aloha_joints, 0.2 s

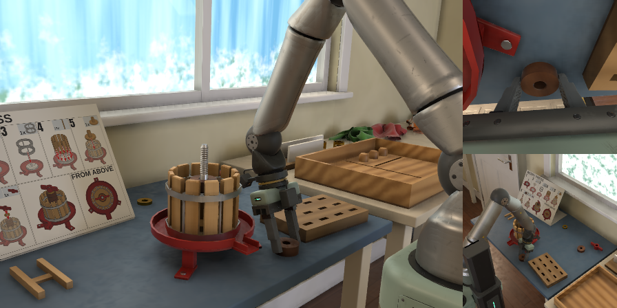R joints 91 36 -1 121 0 43 -1, 30 -353 19, 0 34 -94, -100 0 0, 53. Torso joints 489. Base. Camera 787 207 434, -70 -67 -23, -70 71 3
[1.586, 0.625, -0.010, 2.113, -0.005, 0.751, -0.023, 0.48, 0.489, 0.000, 0.000, 0.000]

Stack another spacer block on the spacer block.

[1.585, 0.615, -0.011, 2.109, -0.005, 0.768, -0.023, 0.39, 0.489, 0.000, 0.000, 0.000]
